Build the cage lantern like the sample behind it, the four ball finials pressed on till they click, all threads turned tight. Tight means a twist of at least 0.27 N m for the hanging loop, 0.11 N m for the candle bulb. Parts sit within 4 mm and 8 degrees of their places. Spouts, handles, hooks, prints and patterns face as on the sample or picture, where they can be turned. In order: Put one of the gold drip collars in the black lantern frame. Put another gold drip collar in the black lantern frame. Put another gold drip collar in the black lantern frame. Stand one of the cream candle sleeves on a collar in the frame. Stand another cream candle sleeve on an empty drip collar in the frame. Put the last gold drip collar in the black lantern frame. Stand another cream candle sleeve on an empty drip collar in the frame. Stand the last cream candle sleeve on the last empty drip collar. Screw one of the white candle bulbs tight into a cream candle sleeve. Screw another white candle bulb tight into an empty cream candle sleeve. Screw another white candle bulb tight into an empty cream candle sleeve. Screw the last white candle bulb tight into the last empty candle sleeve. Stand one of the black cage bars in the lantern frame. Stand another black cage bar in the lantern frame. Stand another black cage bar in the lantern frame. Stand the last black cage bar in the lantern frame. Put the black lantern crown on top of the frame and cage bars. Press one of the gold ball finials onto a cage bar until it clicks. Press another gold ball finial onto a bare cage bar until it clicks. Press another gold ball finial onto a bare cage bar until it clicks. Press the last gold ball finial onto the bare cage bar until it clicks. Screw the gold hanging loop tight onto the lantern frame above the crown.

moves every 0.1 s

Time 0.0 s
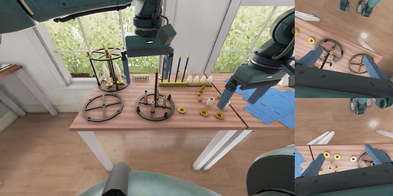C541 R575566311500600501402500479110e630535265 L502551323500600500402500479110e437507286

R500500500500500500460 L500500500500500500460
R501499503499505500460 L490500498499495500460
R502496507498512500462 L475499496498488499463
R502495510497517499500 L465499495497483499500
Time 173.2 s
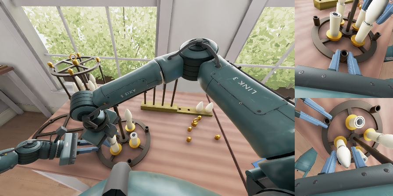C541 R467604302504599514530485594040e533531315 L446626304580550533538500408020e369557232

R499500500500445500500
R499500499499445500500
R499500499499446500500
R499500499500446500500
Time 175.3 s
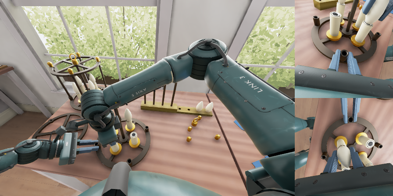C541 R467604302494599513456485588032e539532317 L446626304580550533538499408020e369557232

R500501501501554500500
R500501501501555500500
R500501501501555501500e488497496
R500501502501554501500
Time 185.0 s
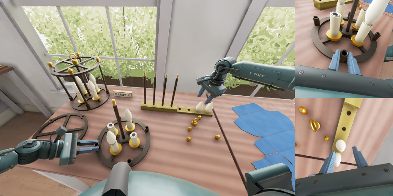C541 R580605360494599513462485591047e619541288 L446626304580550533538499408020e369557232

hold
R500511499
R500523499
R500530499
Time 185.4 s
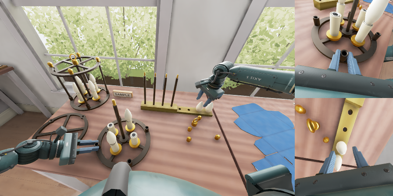C541 R580612360495599514462485591047e619542289 L446626304580550533538499408020e369557232

R500530499
R500527499
R500522500
R500512500
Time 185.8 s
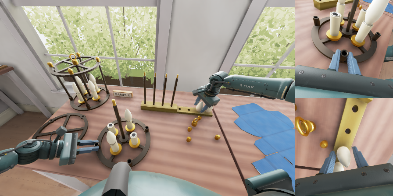C541 R580621360495599513462486591047e617546290 L446626304580550533538499408020e369557232

R500504500
hold
hold
R500500500500500500480
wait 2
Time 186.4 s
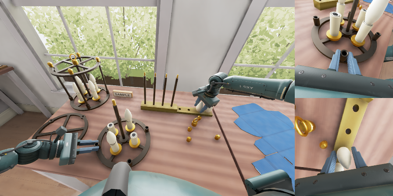C541 R580623360495599514462485591037e617546290 L446626304580550533538499408020e369557232

hold
hold
hold
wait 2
R499485500500498500500
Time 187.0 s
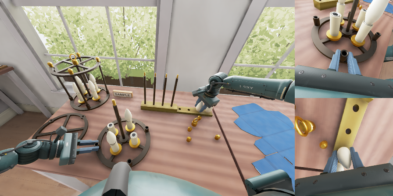C541 R580623360495599514462485591033e617546290 L446626304580550533538499408020e369557232

R497471499500495500500
R488466496500489500500
R479470492499484500500e499489500
R470473490499482500500e496489505
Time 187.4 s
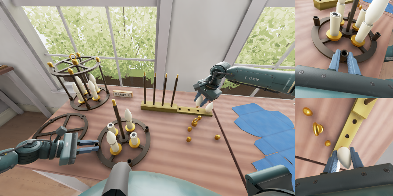C541 R574608358492599512446486583033e618542289 L446626304580550533538499408020e369557232

R466477488500482500500e495493506
R463480486500482500500e493493508
R461481485500481501500
R460481483500481501500
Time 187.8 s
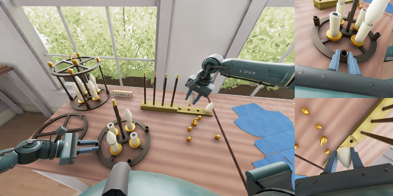C541 R558600352489599510425485564033e615539292 L446626304580550533538499408020e369557232

R460482481500482500500
R459483479500482500500
R459484476499481501500
R458484474499481501500e484491514
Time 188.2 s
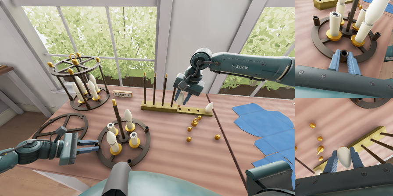C541 R540592342486599506410485541033e610536297 L446626304580550533538499408020e369557232

R458485472500482500500e481488515
R457486471500482500500e479490516
R457488470499482500500e476491517
R456491471499481501500e472491518
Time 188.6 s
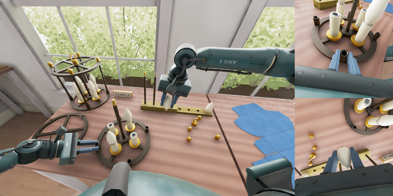C541 R521587330486599502402485515033e601532304 L446626304580550533538499408020e369557232

R457493472500481501500
R456496472500482501500
R456499473500482500500
R457503474500481500500
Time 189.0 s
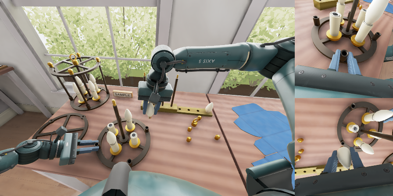C541 R505585320485599499401485491033e587530312 L446626304580550533538499408020e369557232

R459506475500481501500e462498513
R465513478499482501500
R471519482500483501500
R482523489500486501500
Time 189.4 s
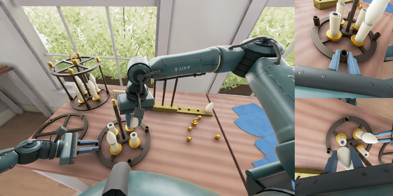C541 R489590310486599495408485465033e571531317 L446626304580550533538499408020e369557232

R492523495500491501500
R498515498500495500500
R500505499
hold
hold
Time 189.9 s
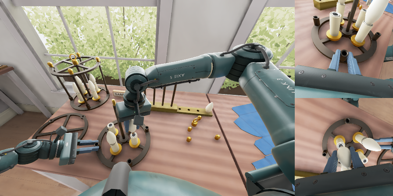C541 R487597309486599493411484457033e568535318 L446626304580550533538500408020e369557232

R501505501
R501509501499500499500
R501510500
R500509500
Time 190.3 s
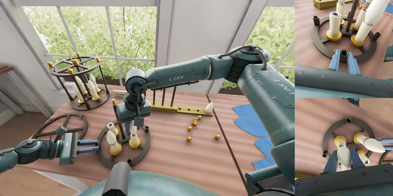C541 R487600309487599492411485457033e568536318 L446626304580550533538500408020e369557232

R500509500
R500508500
R500505500
hold
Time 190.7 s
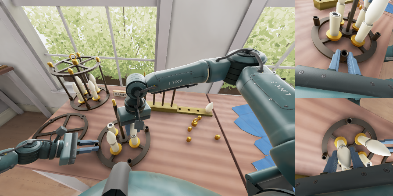C541 R487603309487599492411485457033e567538319 L446626304580550533538500408020e369557232

hold
R500501501500519501500
R499500501500537500500
R500500502500545500500
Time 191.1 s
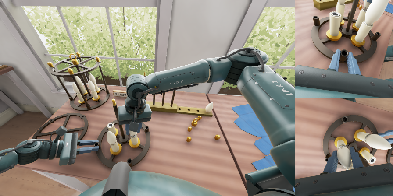C541 R487603309486599495405485474033e568537319 L446626304580550533538500408020e369557232

R500500502501545500500e498490499
R500500502501545500500
R501499502501545500500
R501499502500546499500
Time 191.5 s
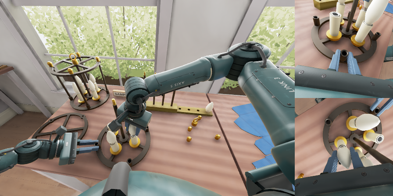C541 R487602310486599506412485546033e566534318 L446625304580550533538500408020e369557232

R501499502500546499500
R501498502501546499500
R502498502501543499500
R501498501501527499500
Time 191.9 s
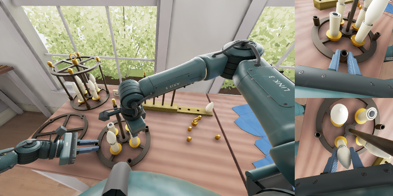C541 R487602310493599513459486590033e562533319 L446625304580550533538500408020e369557232

R501498501
hold
hold
R501498501501479500510
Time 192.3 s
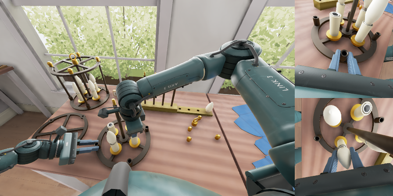C541 R487602310495599513466486593032e561533319 L446625304580550533538500408020e369557232

R500498500500458500508
R500498500500449500500e511499499
R500500499500448500500
R500500500501449501500
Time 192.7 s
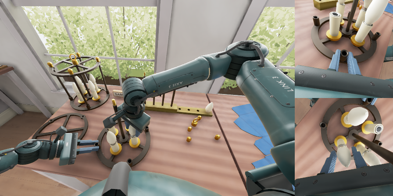C541 R487602310488599508416486552042e565533318 L446626304580550533538500408020e369557232

R499500499500449501500
R499500499500449500500
R499500499500448500500
R500500500500448500500
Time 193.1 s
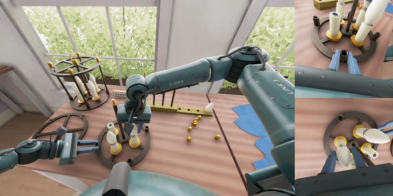C541 R487602310486599499402486489040e568537319 L446626304580550533538499408020e369557232

R501500500500448500500e497504501
R500500499500449501500
R500500499500448501500
R500500500500448500500
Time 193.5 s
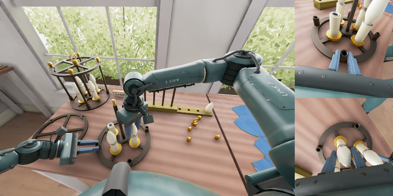C541 R487602309491599488444485419040e565539319 L446626304580550533538499408020e369557232

R500500500501452500500e487499501
R500500499501470500500
R501500500500489500500
R500500500500498500500
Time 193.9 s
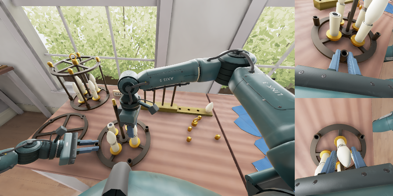C541 R487602309498599486486486402040e562539319 L446626304580550533538499408020e369557232

hold
R500500500500503500486
R500500500500521500500
R499500500500540500500
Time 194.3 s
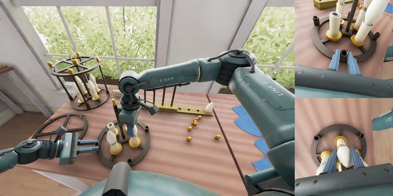C541 R487602309496599486474486404034e563539319 L446626304580550533538499408020e369557232

R499500500500550500500
R499500500500551500500
R499500500500551500500
R499500500499551500500e506493499
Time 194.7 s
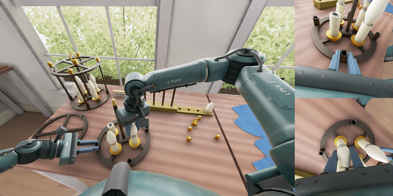C541 R487602310488599493416486447033e567537319 L446626304580550533538500408020e369557232

R499500500499552500500
R500500500500552500500
R500500500500551500500
R500500500499551500500
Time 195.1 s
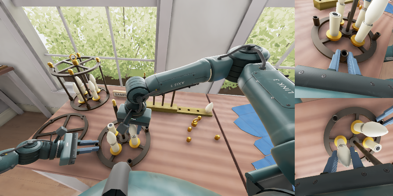C541 R487603310486599504403485520033e567535318 L446626304580550533538499408020e369557232

R500500500499551500500e491493500
R500500500500551500500
R500500501500551500500
R500500501500548500500
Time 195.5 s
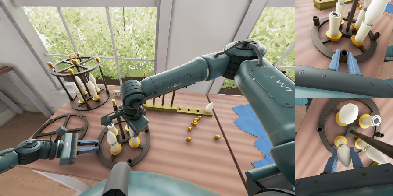C541 R487603310492599512443485581033e563533319 L446626304580550533538499408020e369557232

R500500501500531500500
hold
hold
hold
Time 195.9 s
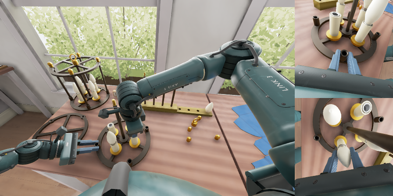C541 R487603310495599514466485593033e561533319 L446626304580550533538499408020e369557232

R499500500500479500510
R499500500500458500508
R499500500500449501500e514502499
R499500499500448501500
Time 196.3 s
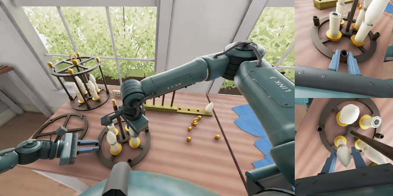C541 R487603310490599511433485573041e564533319 L446626304580550533538500408020e369557232

R500500499500449500500
R500500500500449500500
R500500500500449500500
R499500499500449500500e499502500
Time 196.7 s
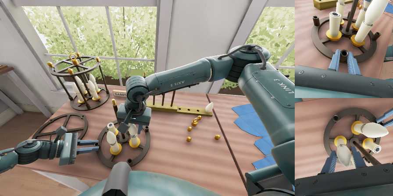C541 R487602310485599500401485498041e568536318 L446626304580550533538500408020e369557232

R499501499500449500500
R500500500500448500500
R501500499500448500500
R500500499500449500500
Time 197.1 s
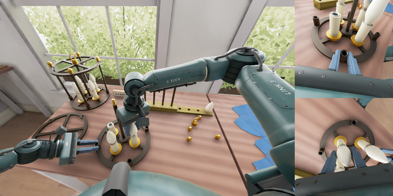C541 R487602309490599490429486431041e566537319 L446625304580550533538500408020e369557232

R500500500500449500500
R500500500500452500500e488501501
R500500500500470501500
R500500500500489500500
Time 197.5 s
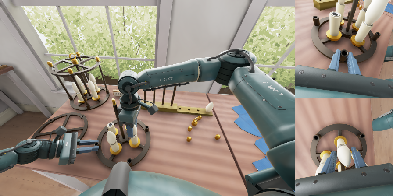C541 R487602309498599486484486402041e562538319 L446625304580550533538499408020e369557232

hold
R500500500501500500500
hold
hold
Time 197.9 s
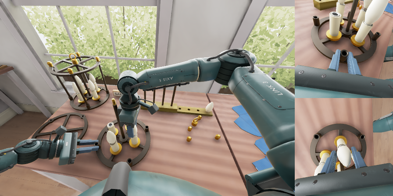C541 R487602309498599487486486402041e562538319 L446625304580550533538499408020e369557232

R500500500500521500486
R499500500500542500500
R500500500500551500500
R500500500500551500500
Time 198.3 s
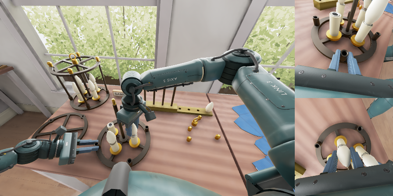C541 R487602310491599489442486420033e565538319 L446625304580550533538500408020e369557232

R500500500499551500500e508494499
R500501500499551500500
R500501500500552500500
R500501500499552500500e499494499
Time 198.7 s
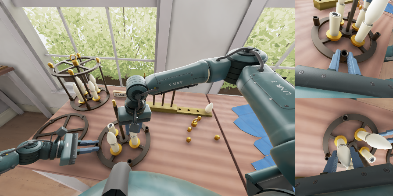C541 R487603310486599499403486482033e567537319 L446627304580550533538500408020e369558232

R500501500499552500500
R500501500500551500500
R500501500500551500500
R500501500500551500500e488493500
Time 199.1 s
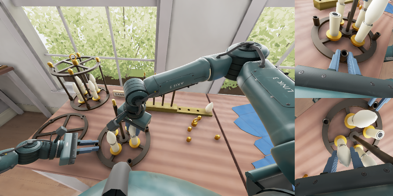C541 R487603310487599508412485546033e565534318 L446626304580550533538499408020e369557232

R499501500500552500500
R499501500500548500500
R499501500500530500500
R499501500500511501500
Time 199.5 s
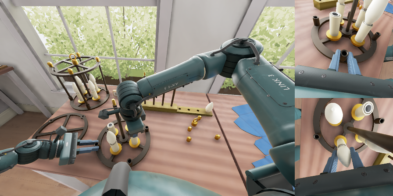C541 R487603310495599514463485592033e560531319 L446626304580550533538499408020e369557232

hold
hold
R498501500500479500510
R498501500500458500507
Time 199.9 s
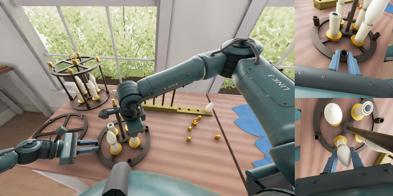C541 R487603310494599513456485589037e561532319 L446626304580550533538499408020e369557232

R499500500500449501500
R499499500500448501500
R499500500500448500500e511503500
R499500500500448500500
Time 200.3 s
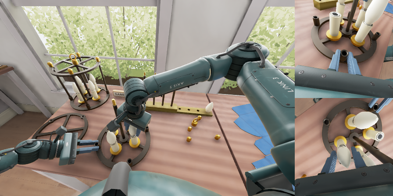C541 R487603310486599506407485535040e566534318 L446626304580550533538500408020e369557232

R500500499500449500500
R500500499500449500500
R500500499500449500500
R500500500500448500500
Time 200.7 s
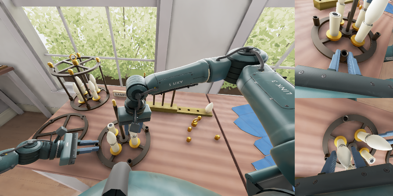C541 R487603310486599495409486462040e567537319 L446626304580550533538500408020e369557232

R500500500500448500500e493503501
R500500499500449500500
R501500500500449500500
R501500500500452500500
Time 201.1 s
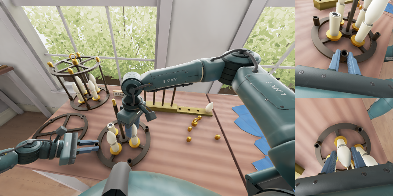C541 R487603309494599487460486409040e564539319 L446626304580550533538499408020e369557232

R500500500500470500500
R500500500500489500500
hold
hold
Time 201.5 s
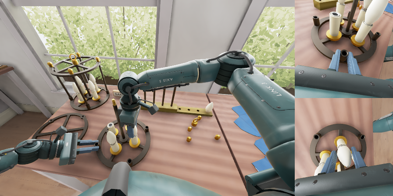C541 R487603309498599486486486402040e562539319 L446626304580550533538499408020e369557232

R500500500501521500487
R499500500501542500500e511495499
R499500500500551500500
R500500500499551500500
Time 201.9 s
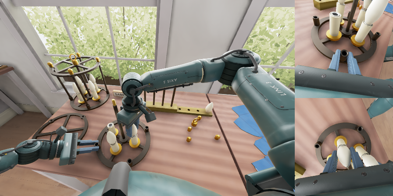C541 R487603310491599489442486420034e565538319 L446626304580550533538500408020e369557232

R500500500500551500500e507491498
R500500500500551500493
R500500500499551500504
R500500500499551500500
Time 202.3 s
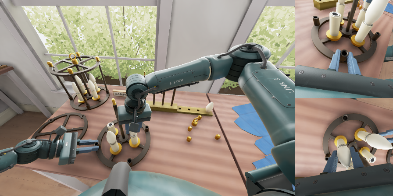C541 R487602310486599497405486473033e567534318 L446625304580550533538499408020e369557232

R500500500499551500500
R500500500500552500500
R500500500500552500500
R500501500500552501500
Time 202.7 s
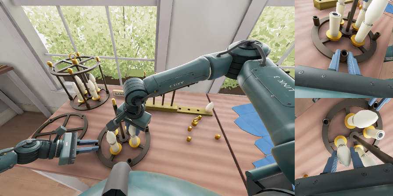C541 R487602310488599509417485554034e565532318 L446625304580550533538499408020e369557232

R500501500500551501500e489496501
R500501500500548500500
R499500501500530500500
R499500501500511501500
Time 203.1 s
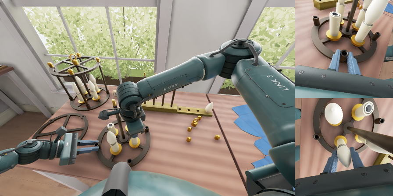C541 R487603310495599514465485592034e560532319 L446626304580550533538499408020e369557232

hold
hold
R499500500500479500510
R498500500500458501507
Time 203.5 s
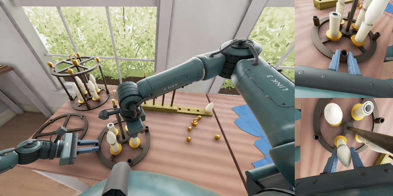C541 R487603310494599513456485589034e561532319 L446626304580550533538499408020e369557232

R498500500500449501500e513502499
R499500500500448500500
R500500500500449500500
R500500499500449500500
